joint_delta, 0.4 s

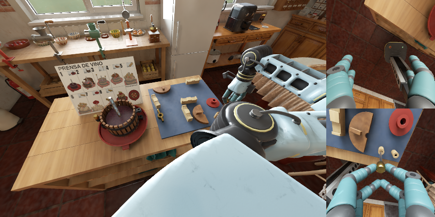R joints 88 142 -87 123 -88 97 -95, 129 -547 176, -10 3 -99, -24 -97 0, 13, tips 19 -14 130, 19 15 131, -19 5 127, -19 -5 127. L joints 8 116 20 124 -53 97 -51, 327 307 345, 0 0 -100, 0 -100 0, 112, tips 19 66 131, 19 -66 131, -19 -66 131, -19 66 131. Torso joints 763. Base. Head -44 52. Camera 104 -53 586, 44 -43 -79, -69 -72 0

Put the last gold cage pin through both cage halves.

R499394521583530510686487t500522490i500467481m500478486r500521486 L499501501499501500499500 B500500500
